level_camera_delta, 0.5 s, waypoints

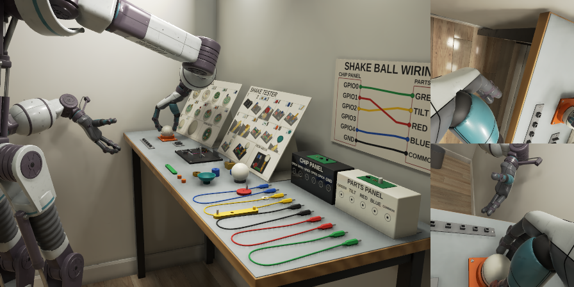R -224 367 1858, 1 100 -1, -99 1 16, 46, tips 22 24 153, 33 90 155, 9 90 154. L -451 391 1791, 94 10 -33, 1 -97 -26, 119, tips 22 14 152, 30 -130 154, 6 -130 154. Base. Camera 424, 0 23 97, 100 0 0

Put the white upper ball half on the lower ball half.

R502502499501584501485t501511498i499493499m500495498 L500501500500500500500
